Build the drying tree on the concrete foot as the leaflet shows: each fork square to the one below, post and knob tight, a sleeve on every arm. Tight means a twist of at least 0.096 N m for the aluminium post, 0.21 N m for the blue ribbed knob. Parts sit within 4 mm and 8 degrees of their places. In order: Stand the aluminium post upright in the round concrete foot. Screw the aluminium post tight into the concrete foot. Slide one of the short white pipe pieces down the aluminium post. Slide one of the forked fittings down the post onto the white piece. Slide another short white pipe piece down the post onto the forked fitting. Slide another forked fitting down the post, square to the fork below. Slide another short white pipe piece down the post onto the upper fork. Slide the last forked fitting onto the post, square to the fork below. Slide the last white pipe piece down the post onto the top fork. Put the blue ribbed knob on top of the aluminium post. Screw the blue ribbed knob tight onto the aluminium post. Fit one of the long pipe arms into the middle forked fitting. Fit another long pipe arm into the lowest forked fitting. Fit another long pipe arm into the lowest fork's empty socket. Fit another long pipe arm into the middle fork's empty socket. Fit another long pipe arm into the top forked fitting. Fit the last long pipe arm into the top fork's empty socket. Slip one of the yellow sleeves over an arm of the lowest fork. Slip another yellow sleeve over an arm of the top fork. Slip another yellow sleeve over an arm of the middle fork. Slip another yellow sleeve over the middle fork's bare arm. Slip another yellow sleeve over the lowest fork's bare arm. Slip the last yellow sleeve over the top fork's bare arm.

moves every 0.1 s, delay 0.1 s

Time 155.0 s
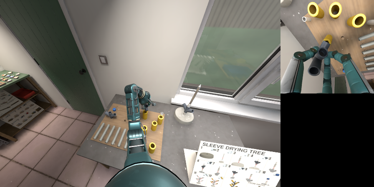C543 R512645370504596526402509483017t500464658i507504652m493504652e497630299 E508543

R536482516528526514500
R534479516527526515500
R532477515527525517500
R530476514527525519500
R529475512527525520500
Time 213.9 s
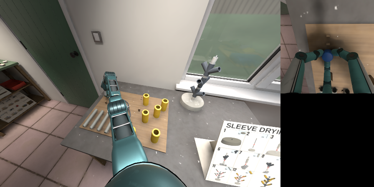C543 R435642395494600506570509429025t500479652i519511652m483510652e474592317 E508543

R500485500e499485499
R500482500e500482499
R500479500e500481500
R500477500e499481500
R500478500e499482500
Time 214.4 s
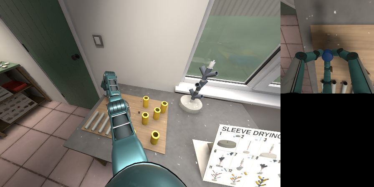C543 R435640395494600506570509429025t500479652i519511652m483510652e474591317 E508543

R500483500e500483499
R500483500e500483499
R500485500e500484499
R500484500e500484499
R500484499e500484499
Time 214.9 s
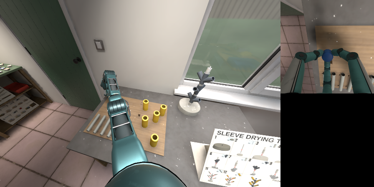C543 R435640395494600506570509429025t500479652i519511652m483510652e474591317 E508543

R500482500e500483499
R501484500e500484500
R501483500e500484500
R500484500e500484499
R500485500e499484499
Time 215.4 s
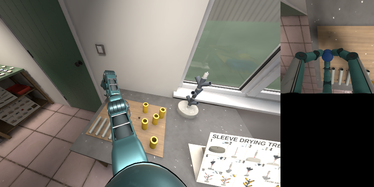C543 R435639395494600506570509429025t500479652i519511652m483510652e474591317 E508543

R500483500e499483499
R500483500e500483499
R500482500e500483499
R500484500e500484499
R500485500e500484499
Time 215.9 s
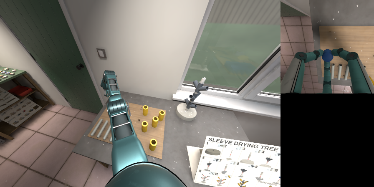C543 R435639395494600506570509429025t500479652i519511652m483510652e474591317 E508543

R500483500e500483499
R500482500e500483499
R500483500e500484499
R500483500e500484499
R500484500e500484499
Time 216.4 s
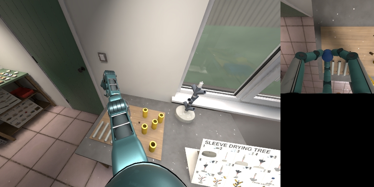C543 R435639395494600506570509429025t500479652i519511652m483510652e474591317 E508543

R500485500e500484499
R500485500e500484499
R500484500e500484499
R500482500e500483499
R500482500e500483499
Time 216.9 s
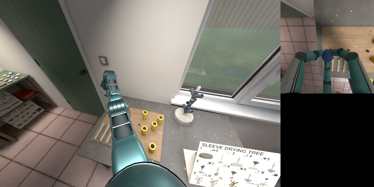C543 R435640395494600506570509429025t500479652i519511652m483510652e474591317 E508543

R501484500e500484499
R501484500e500484499
R500484500e500484499
R500483500e499483499
R500483500e499483499
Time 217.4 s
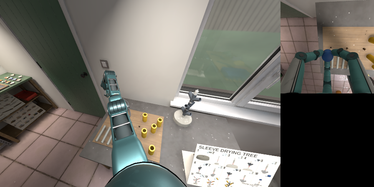C543 R435640395494600506570509429025t500479652i519511652m483510652e474591317 E508543

R500485500e500484499
R500488500e500485499
R500493500e500490499
R500497500e500495498
hold
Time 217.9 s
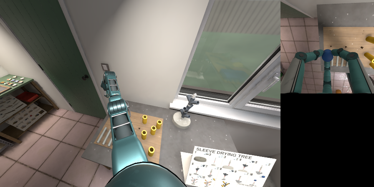C543 R435641395494600506570509429025t500479652i519511652m483510652e474592317 E508543

R500499500
hold
hold
R507495500500499499500
R515490501499497499500
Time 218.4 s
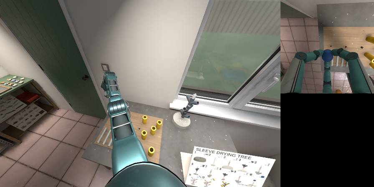C543 R436641395494600506571508430025t500479652i519511652m483510652e474593317 E508543

R528483501497496499500
R540475502496494498500
R547471501496492498500
R551469499496491499500
R552468498496491499500
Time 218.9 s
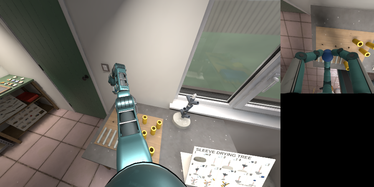C543 R457628395496600500579503439025t500479652i519511652m483510652e486588322 E508543

R552468497497491499500m519487488
R548470496499492499500m519487488
R543473495500493499500m519487488
R531481496499494499500m519487488
R519488498499496499500m519487488
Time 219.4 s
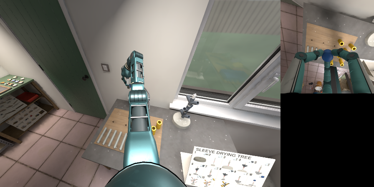C543 R482613393498600498587500451025t500479652i519511652m483510652e499581325 E508543

R508494499m519487488
R502498499500500500500m519487488
Rm519487488
Rm519487488
Rm519487488
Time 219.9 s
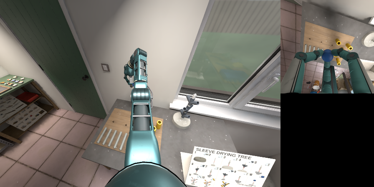C543 R484612392498600497588500452025t500479652i519511652m483510652e501580325 E508543

Rm519487488 B495500494
R500500500m519487488 B485500483
Rm519487488 B474501470
R502497495m519487488 B464501459
Rm519487488 B455502450
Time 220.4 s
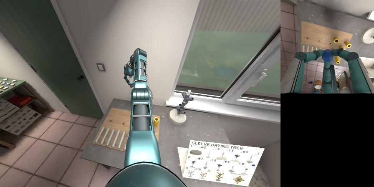C544 R484612392499600497588500452025t500479652i519511652m483510652e501579323 E508543

Rm519487488 B448503441
R500498498m519487488 B442504434
Rm519487488 B437504430
R499499499m519487488 B435504428
Rm519487488 B434505426
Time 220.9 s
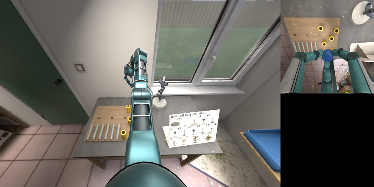C543 R484612392498600497588500452025t500479652i519511652m483510652e501579324 E508543

Rm519487488 B435505426
Rm519487488 B437504430
Rm519487488 B441504436
Rm519487488 B447503442
R498501502m519487488 B456503451
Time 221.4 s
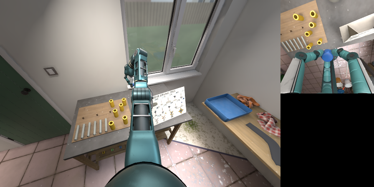C543 R485611393498600497588500452025t500479652i519511652m483510652e501580326 E508543

Rm519487488 B464502460
R499502504m519487488 B474501472
Rm519487488 B484501484
R497502503m519487488 B495501492
R498502503m519487488 B505501490
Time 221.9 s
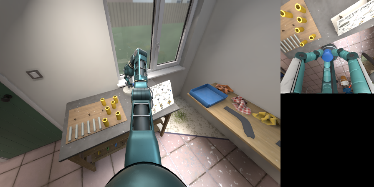C543 R484611393498600498588500452025t500479652i519511652m483510652e501580326 E508543

Rm519487488 B515500478
Rm519487488 B524500462
R505501503m519487488 B533499449
Rm519487488 B540498437
R504501503m519487488 B545497430
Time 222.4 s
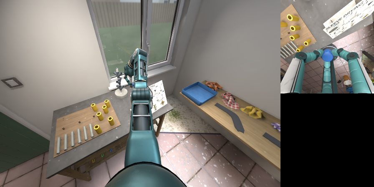C543 R485611393499600498588500452025t500479652i519511652m483510652e502580325 E508543

Rm519487488 B548497426
Rm519487488 B550497425
Rm519487488 B550496424
Rm519487488 B547496427
Rm519487488 B544497434
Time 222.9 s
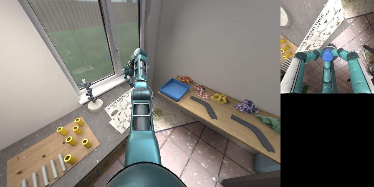C543 R485612393499600497588500452025t500479652i519511652m483510652e502579324 E508543

Rm519487488 B539497445
Rm519487488 B531498454
Rm519487488 B522498468
R497498496m519487488 B513499483
R496498496m519487488 B505499497
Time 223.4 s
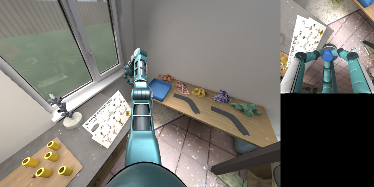C544 R484612392498600497588500452025t500479652i519511652m483510652e501579324 E508543

Rm518487488 B503499508
Rm518487488 B506499518
Rm518487489 B511499527
R500502503m518487489 B516500537
Rm518487489 B520500546
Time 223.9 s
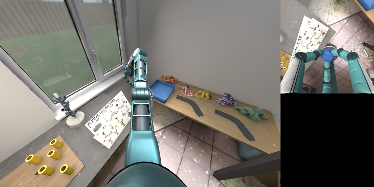C543 R484611393498600498588500452025t500479652i519511652m483510652e501580326 E508543

R498501502m518487489 B523500554
Rm518487489 B526501561
Rm518487489 B529501569
Rm518487489 B531501573
R499501501m518487489 B533502578
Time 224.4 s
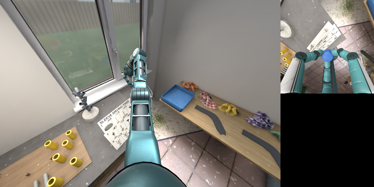C543 R483611393498600497588500452025t500479652i519511652m483510652e501580325 E508543

Rm518487489 B535502583
Rm518487489 B536503585
Rm518487489 B536503584
Rm518487489 B535503582
Rm518487489 B534503580
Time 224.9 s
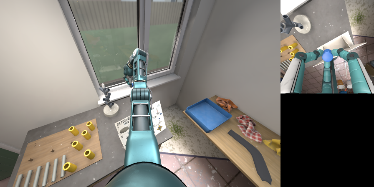C543 R483612392498600497588500452025t500479652i519511652m483510652e501580324 E508543

Rm518487489 B533503577
Rm518487489 B532503572
Rm518487489 B529502566
Rm518487489 B526502559
R501499499m518487489 B523502552
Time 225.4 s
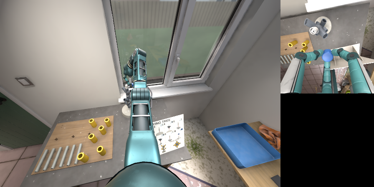C543 R483612392499600497588500452025t500479652i519511652m483510652e501580324 E508543

Rm518487489 B520501543
Rm518487489 B516501533
Rm518487489 B512501525
R502499499m518487489 B507501517
R502499499m518487489
